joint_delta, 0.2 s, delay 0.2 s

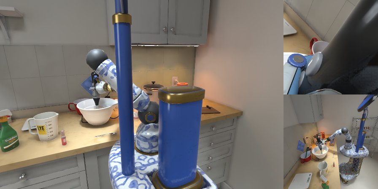R joints -66 42 -71 125 -32 -70 143, 625 199 258, 82 55 -14, 55 -83 0, 4, tips 0 -4 142, 12 12 142, -5 7 137. Torso joints 581. Base. Camera -542 294 497, 89 -38 -25, -39 -92 -1

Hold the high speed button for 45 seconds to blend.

R499498498500495504502511t500492500i507504498m493505500 B500500500
